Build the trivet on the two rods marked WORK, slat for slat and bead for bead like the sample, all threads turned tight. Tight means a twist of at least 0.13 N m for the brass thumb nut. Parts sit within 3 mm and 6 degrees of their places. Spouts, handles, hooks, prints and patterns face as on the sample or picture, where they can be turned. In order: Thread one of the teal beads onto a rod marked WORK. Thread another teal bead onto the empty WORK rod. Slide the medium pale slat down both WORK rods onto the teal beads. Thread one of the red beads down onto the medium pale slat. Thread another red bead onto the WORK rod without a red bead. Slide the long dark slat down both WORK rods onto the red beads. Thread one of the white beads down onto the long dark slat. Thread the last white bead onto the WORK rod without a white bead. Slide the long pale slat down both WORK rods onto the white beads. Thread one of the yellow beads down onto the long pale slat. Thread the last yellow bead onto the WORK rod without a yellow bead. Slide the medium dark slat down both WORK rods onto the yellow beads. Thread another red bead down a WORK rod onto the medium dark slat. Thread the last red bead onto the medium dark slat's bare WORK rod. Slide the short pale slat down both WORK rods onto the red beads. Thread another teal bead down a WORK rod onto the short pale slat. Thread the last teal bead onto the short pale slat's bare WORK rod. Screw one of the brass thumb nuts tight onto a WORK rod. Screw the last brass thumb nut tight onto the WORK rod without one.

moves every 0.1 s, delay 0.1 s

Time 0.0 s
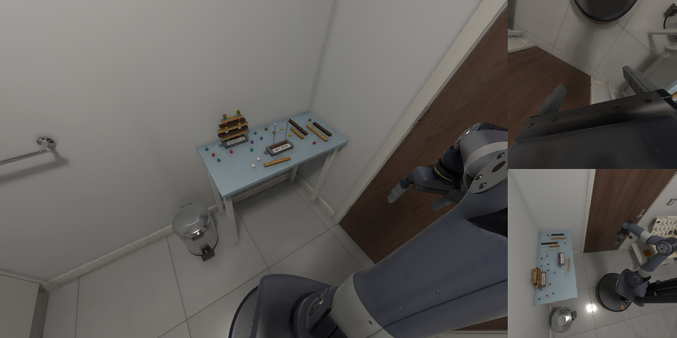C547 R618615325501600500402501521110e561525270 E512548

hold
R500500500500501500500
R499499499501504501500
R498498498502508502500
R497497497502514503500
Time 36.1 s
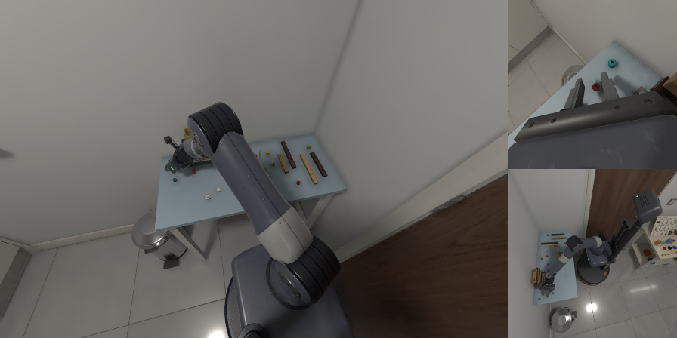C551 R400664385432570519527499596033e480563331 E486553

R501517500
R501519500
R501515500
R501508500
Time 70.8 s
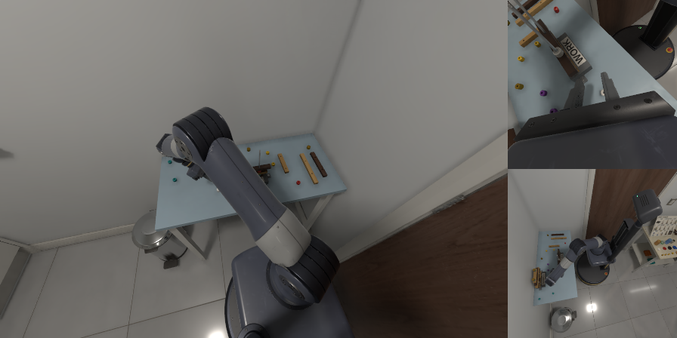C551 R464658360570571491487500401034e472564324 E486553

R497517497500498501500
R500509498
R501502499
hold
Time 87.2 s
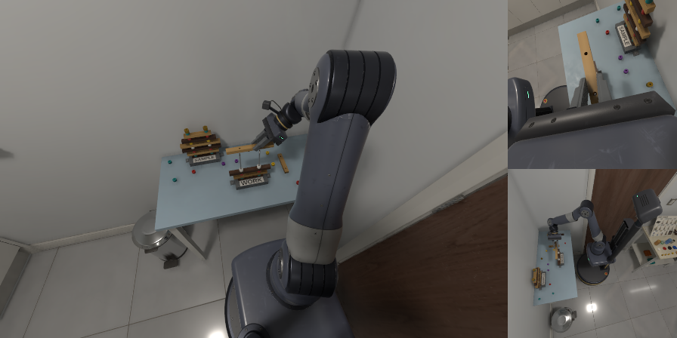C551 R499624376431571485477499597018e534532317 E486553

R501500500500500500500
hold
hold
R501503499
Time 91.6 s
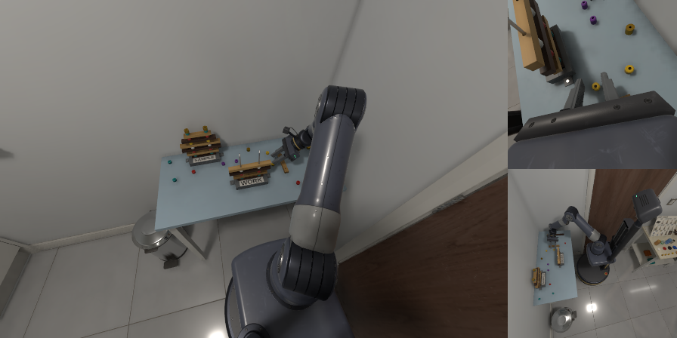C551 R522666397430571496493499600033e550561346 E486553

R499520500
R500516499
R500509499
hold
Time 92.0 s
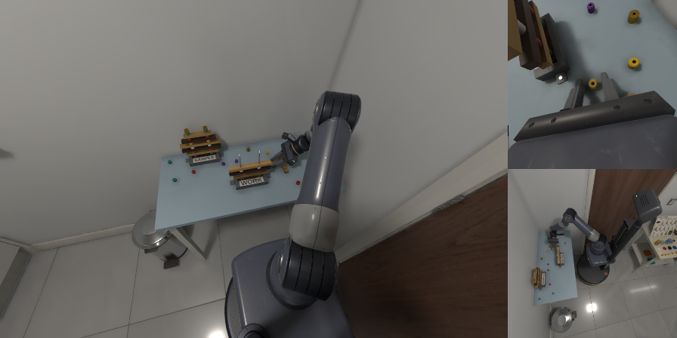C551 R522673397430571496492499600033e551565348 E486553

hold
R500499499500500500466
hold
hold
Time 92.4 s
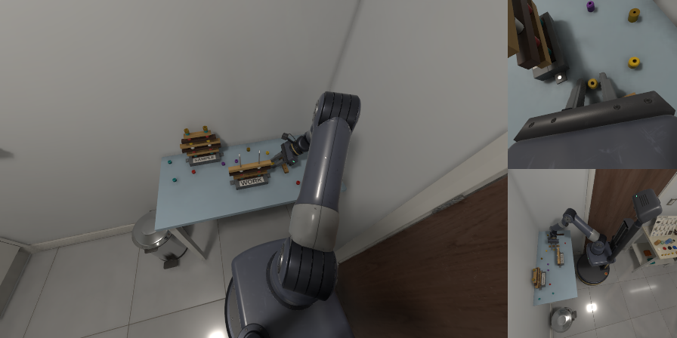C551 R522673397430571496493499600020e551566349 E486553

hold
hold
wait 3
R502487498
R503473496
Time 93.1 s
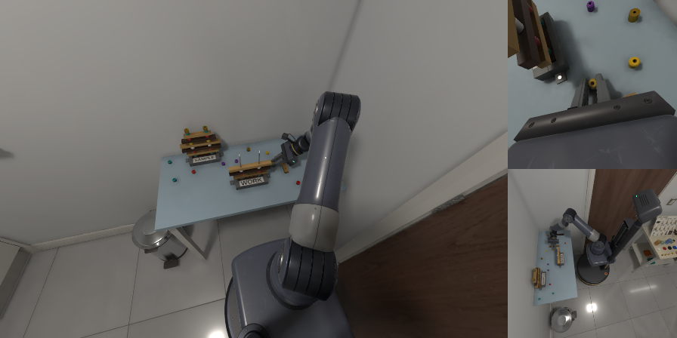C551 R522673397430571496493499600016e551566349 E486553

R507464492
R509459487
R507453483
R501451481
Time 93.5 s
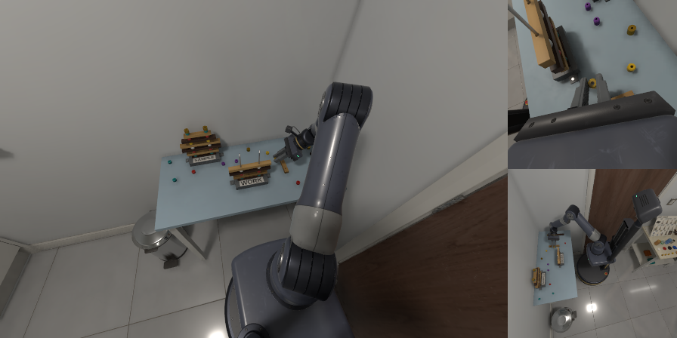C551 R525656393430571496493499600016e550551338 E486553

R492451480499501500500
R483454481
R474456481500500500500
R469461483
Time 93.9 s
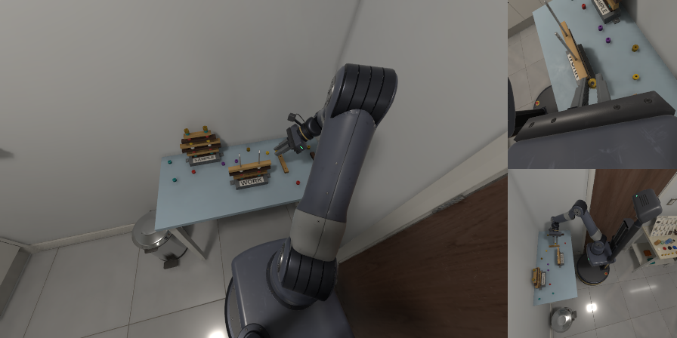C551 R520636384430571496494499600016e544537323 E486553

R467466485
R470475487
R477489490
R485500494
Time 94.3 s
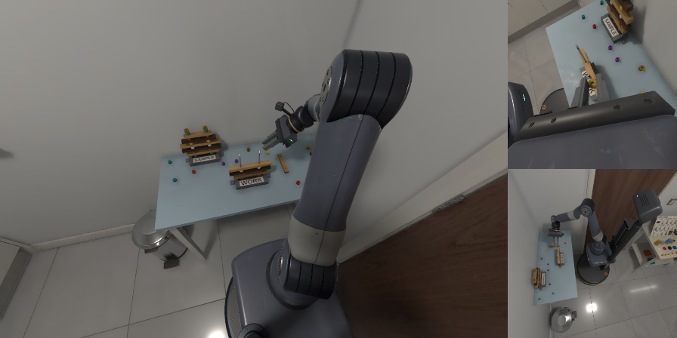C551 R508623379430571496494499600016e538531314 E486553

R493503497
R498501499
hold
hold
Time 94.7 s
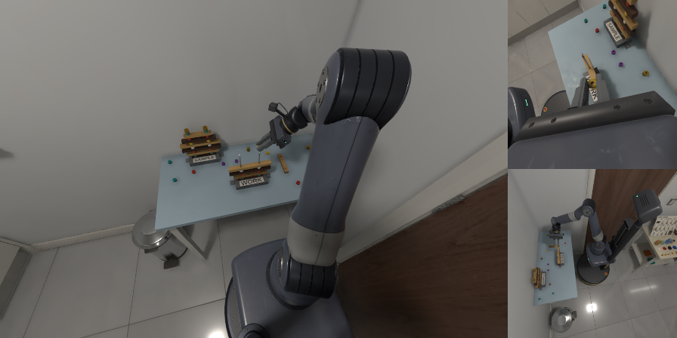C551 R504624377430571496494499600016e536530313 E486553

R501505500
R501511500500501500500
R501518500
R501524499
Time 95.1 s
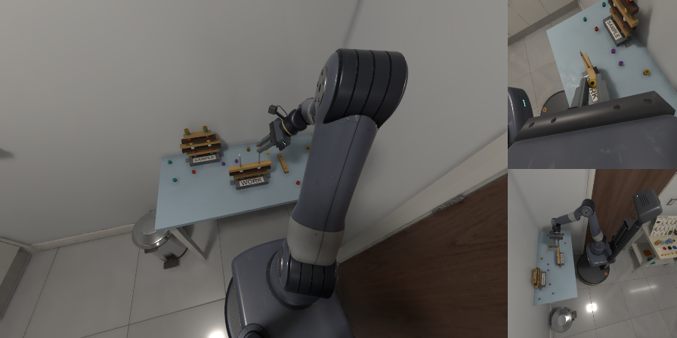C551 R504627377430571497494499600016e536531315 E486553

R501533500
R500538500
R500532499
R500521499500500500518
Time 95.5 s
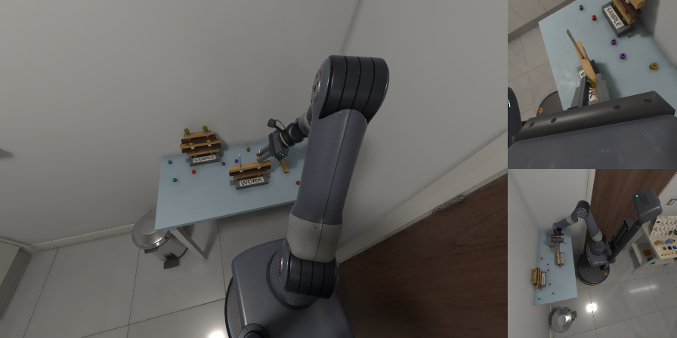C551 R504643377430571497494499600016e538538325 E486553

R501510499
R501503500
hold
hold
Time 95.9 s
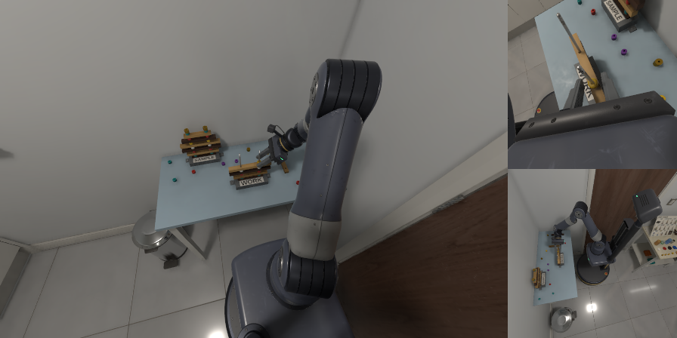C551 R504646377430571497494499600034e538539327 E486553

hold
R509491501
R519483503
R526481510500502500500
R529484519500505500500
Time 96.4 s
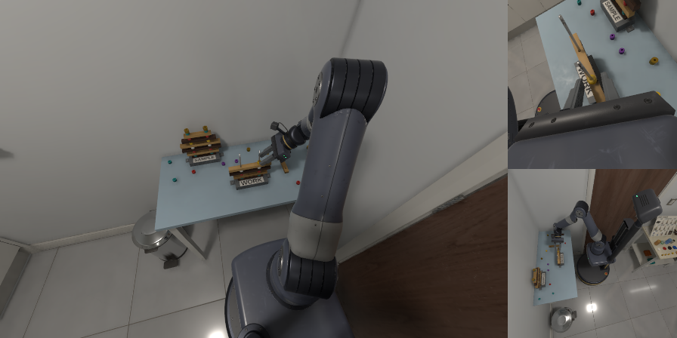C551 R509641379430571497495499600034e541538325 E486553

R529494531500507500500
R525505540500509500500
R515516544500511500500
R505524545501512500500
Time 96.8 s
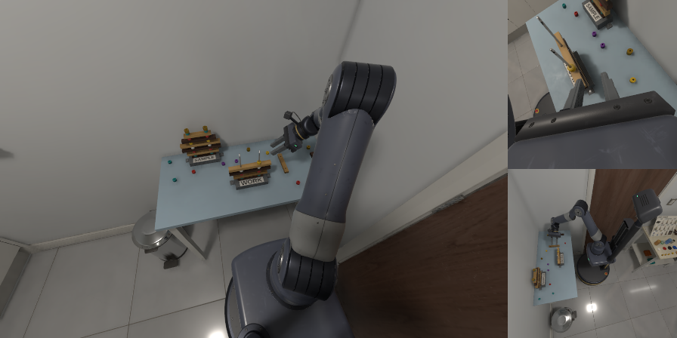C551 R521641393430571505507499600034e546544331 E486553

R496531542501511500500
R490533537500510500500
R488533529500508500500
R490529521501506500500
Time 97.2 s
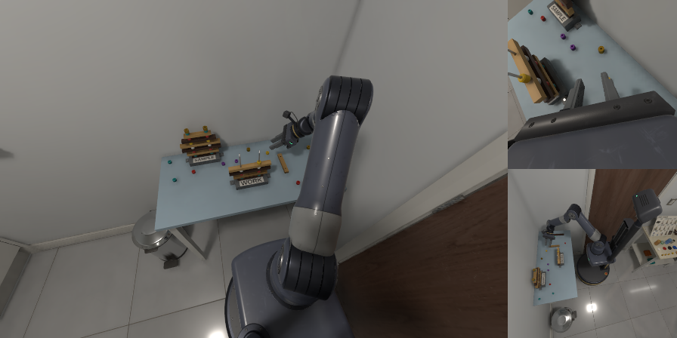C551 R519652409431571515521500598034e546553341 E486553

R493524512501504500500
R496519506501503500500
R498511502
hold
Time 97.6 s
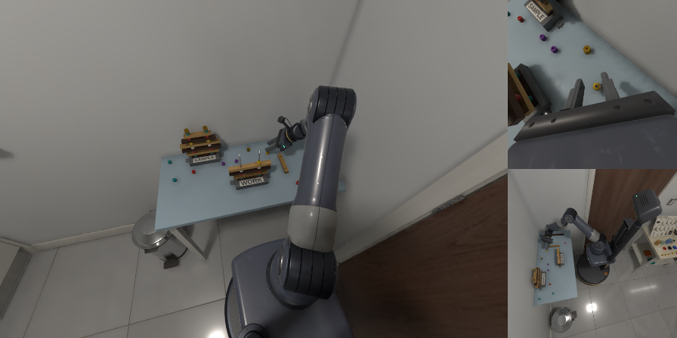C551 R516663416432570520527499596034e545562347 E486553

hold
hold
R500508499
R500518499
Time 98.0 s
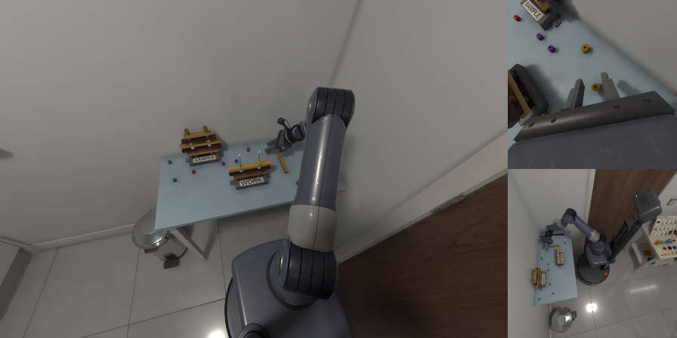C551 R516665416432570520527499596034e545562348 E486553

R500520499
R500516499500500499500
R500509499
hold
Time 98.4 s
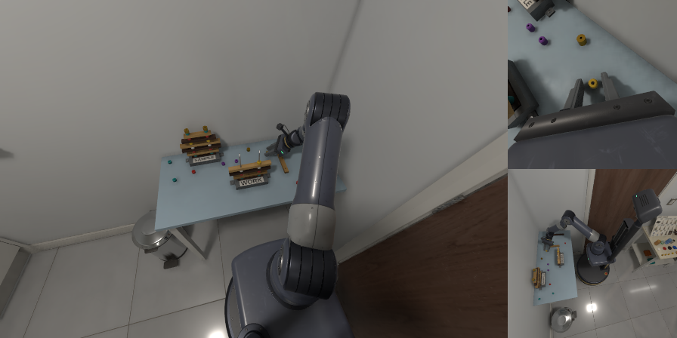C551 R516673416432571520527499596034e546567351 E486553

hold
R500499499500500500466
hold
hold
hold
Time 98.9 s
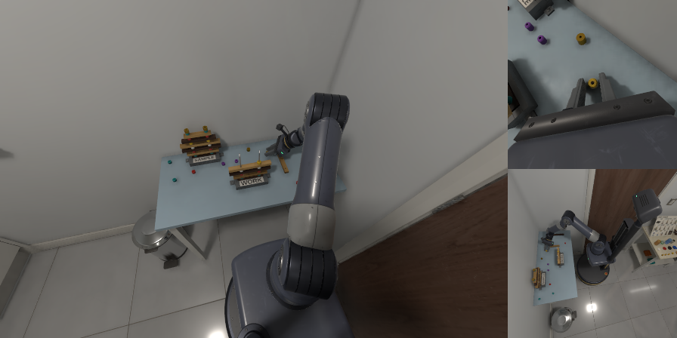C551 R516673416433571520527499596018e546567351 E486553

hold
hold
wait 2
R500487499
R500474499500501500500
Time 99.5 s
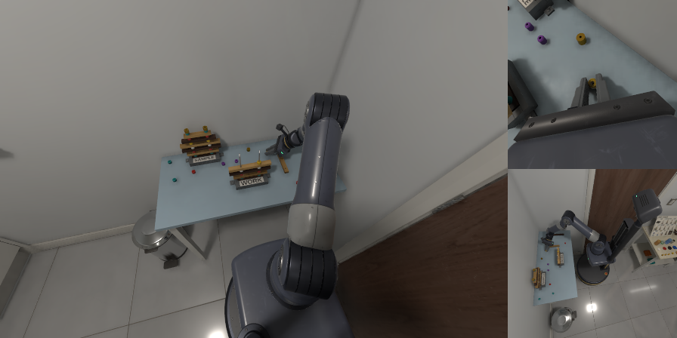C551 R516671416432571520527499596016e546566350 E486553

R499463498500504500500
R497457496500507500500
R493454491500509500500
R489453485500510500500
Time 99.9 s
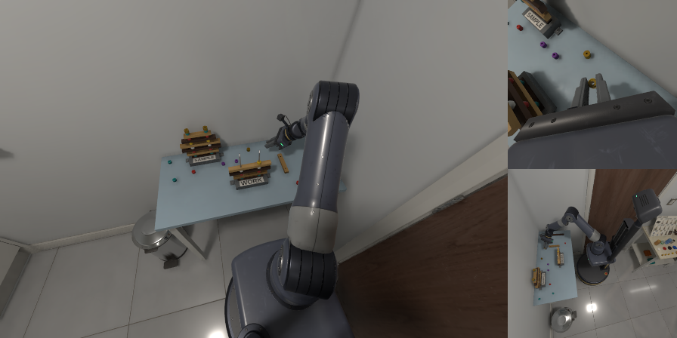C551 R514654414435571526537499593016e543552340 E486553

R484457477500511501500
R481463472500511501500
R477467468500510500500
R476471466500510500500
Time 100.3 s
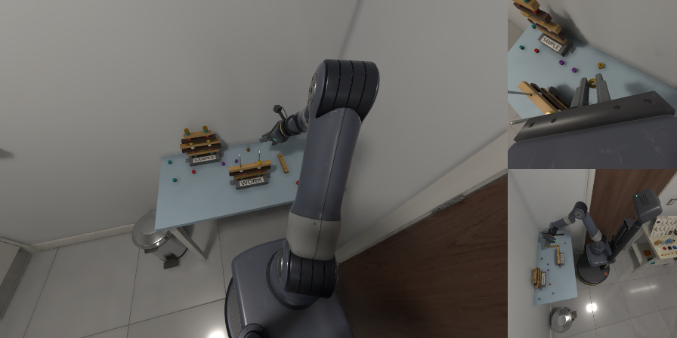C551 R506637403440571537551499586016e536536323 E486553

R475475465500510500500
R474477465500509500500
R473478464500509500500
R475480464500509500500
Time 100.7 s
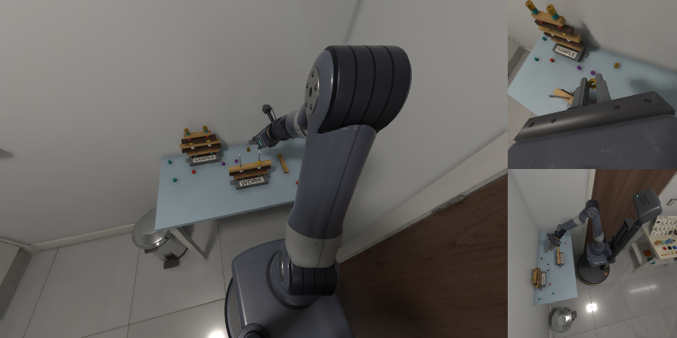C551 R496628390445570545562499578016e531527307 E486553

R477483466500508500500
R480489472500507501500
R485498480499505501500
R491506487499503500500
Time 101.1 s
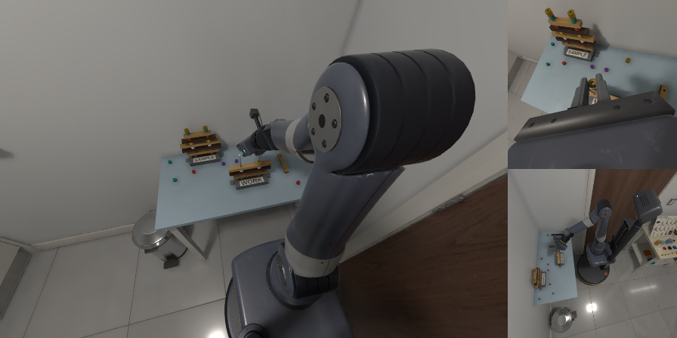C551 R487622376451570552572499570016e528522288 E486553

R497506494
hold
hold
hold
hold
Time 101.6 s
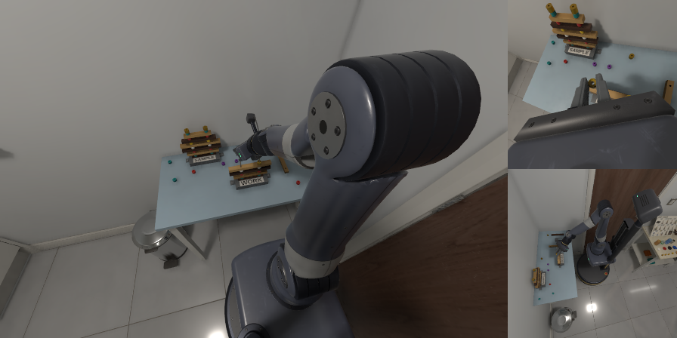C551 R485624374452571552573499569016e527522286 E486553

R500500500
R500503500
R500507501
R500513501
R500520500
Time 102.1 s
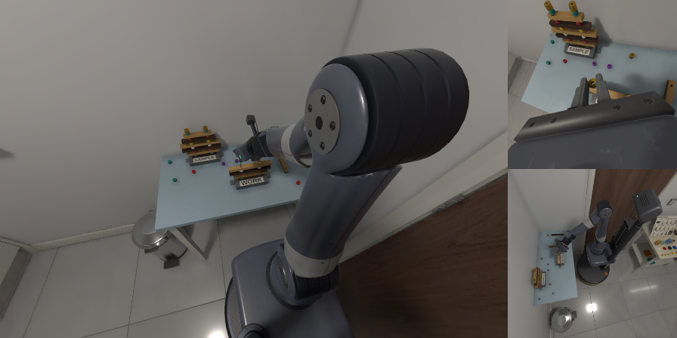C551 R485626374452571552573499569016e527522288 E486553

R500528500
R501537500
R501536500
R501528500
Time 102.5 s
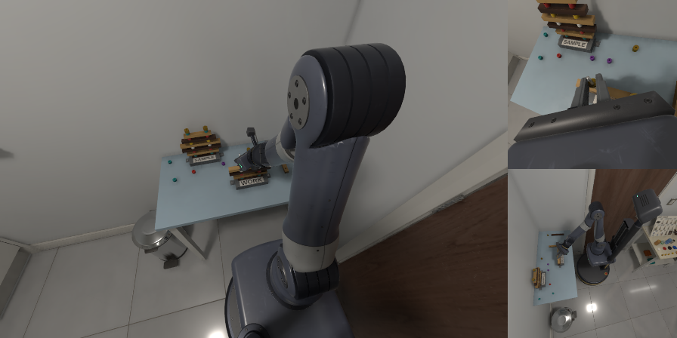C551 R485641374452571552573500569016e523526304 E486553

R501516500501500500518
R501506500
hold
hold
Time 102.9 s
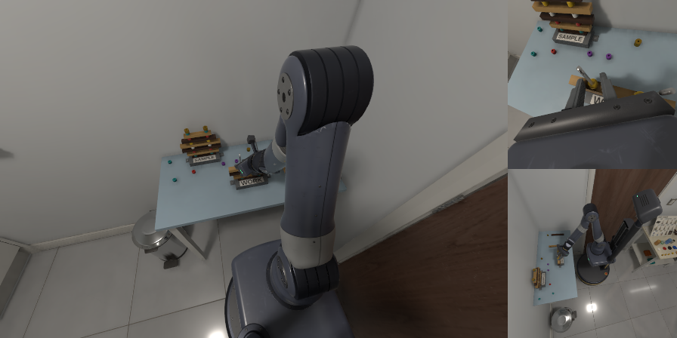C551 R485646374452570552573499569033e522528309 E486553

hold
hold
R507492493500501500500
R516485486500502500500
R526488483500504500500
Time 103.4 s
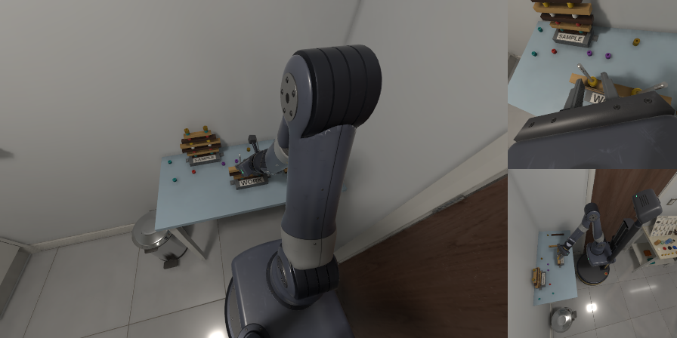C551 R488643371452570553574499568034e524526303 E486553

R534498485500507500500
R543509490500510500500
R548517495500512500500
R549519501500512500500
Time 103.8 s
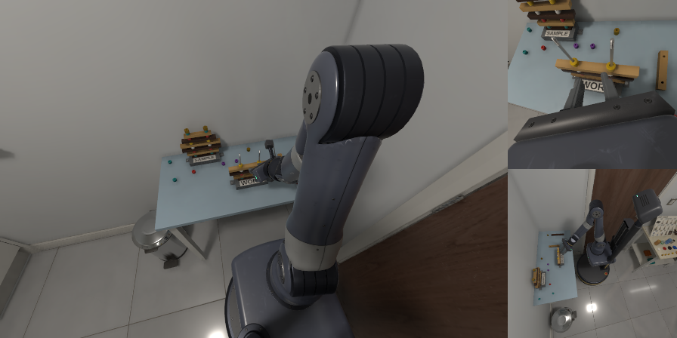C551 R506646367460570559582499557034e530526303 E486553

R550517506500511500500
R550514510500510500500
R552512513500509499500
R550510516500508499500
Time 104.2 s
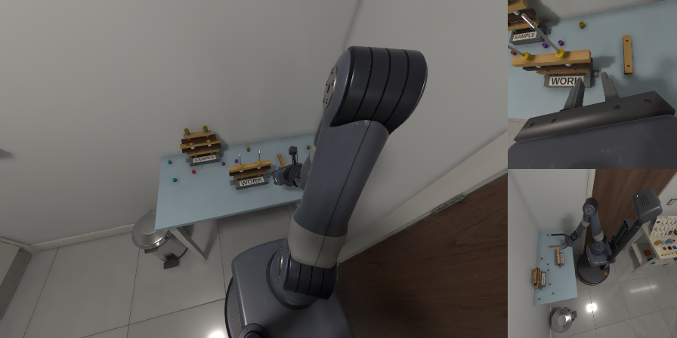C551 R525652370468570564589499545034e538529310 E486553

R549508518500507500500
R549507520500506500500
R549506521500506500500
R548506522500506499500
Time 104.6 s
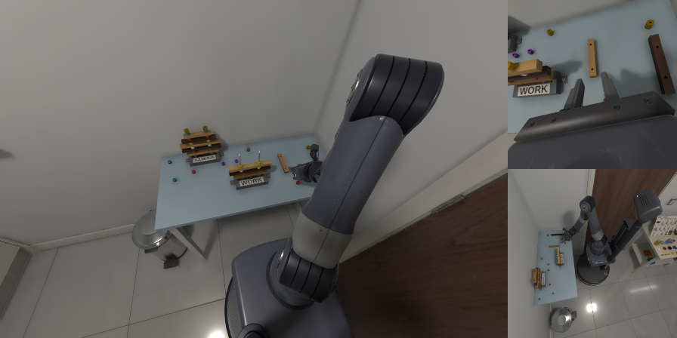C551 R549656380475570567594500535034e552535316 E486553

R548505522500505499500
R548505521500505500500
R546506520500506500500
R539508518500505499500
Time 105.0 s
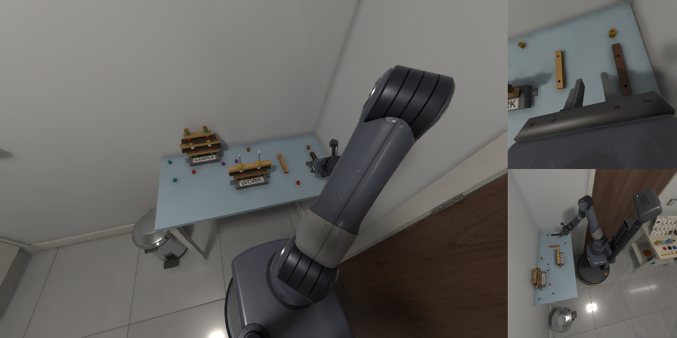C551 R568658388480570568596500529034e560539319 E486553

R532510515500504499500
R521512509
R512513505500501500500
R505508502500501500500
